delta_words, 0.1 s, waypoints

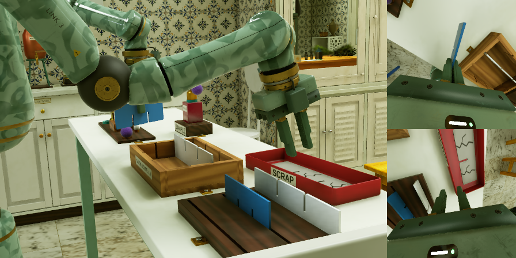R 185 207 850, 26 96 11, 89 -28 37, 26. L -151 179 1234, 0 100 -1, 71 -1 -70, 3. Base. Camera 311, -1 19 98, 100 5 0

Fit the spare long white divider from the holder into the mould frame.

R left 12 up 1 near 36 tipnear 2 cw 1 tipleft 5 L right 1 cw 1 close 2 B500500500
